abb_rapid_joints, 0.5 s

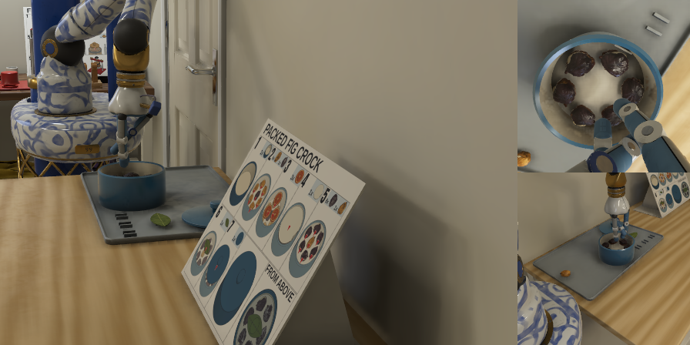R joints -49 49 -55 94 43 60 76, 550 99 909, 1 -4 -100, -8 -100 4, 30, tips 0 34 130, 12 13 155, -16 8 155. Torso joints 528. Base. Camera 2337 -142 1341, -93 27 -25, 28 96 1
MoveAbsJ [-49.0,49.1,-55.0,94.0,42.8,60.0,75.9], vmax, fine, tool0;
g_MoveTo 30.0;
Set_thumb [0.0,33.8,129.9];
Set_index [12.3,12.7,155.2];
Set_middle [-15.7,7.9,155.4];
Set_torso [527.5];
Set_base [0.0,0.0,0.0];

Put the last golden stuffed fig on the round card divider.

MoveAbsJ [-48.5,49.3,-55.4,93.5,44.5,62.0,80.6], vmax, fine, tool0;
g_MoveTo 29.8;
Set_thumb [0.0,32.9,129.9];
Set_index [13.3,12.7,155.2];
Set_middle [-14.8,7.7,155.4];
